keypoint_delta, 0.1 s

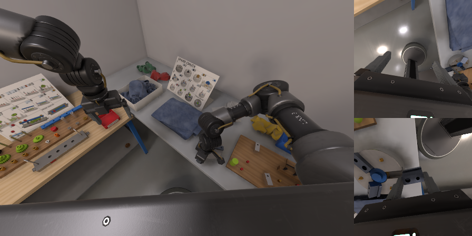R 138 661 222, 0 100 0, -58 0 -82, 52. L -259 392 293, 0 100 0, 96 0 28, 110. Base. Camera 761, 0 80 60, 100 0 0

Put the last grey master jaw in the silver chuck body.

R500519499494500493505500509 L500500500 B500500500
